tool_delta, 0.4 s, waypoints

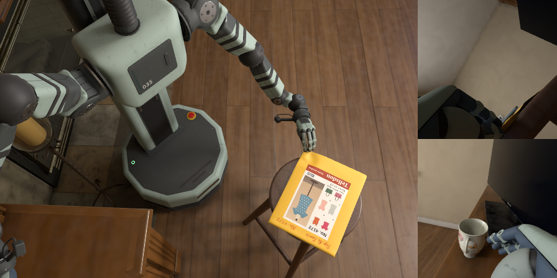R -409 768 -6, 60 77 -23, -30 -5 -95, 81, tips 13 -11 103, 18 89 104, 3 90 105, -10 90 102. L 260 1159 512, 11 44 -89, -5 90 43, 0, tips 13 -34 106, 18 -42 105, 3 -41 106, -10 -38 102. Camera 1768, -7 90 44, 100 8 0

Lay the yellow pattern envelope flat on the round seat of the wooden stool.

R500500500t500500500r500499500 L500500500500500500517t500509499i500488500m501487499r500486500
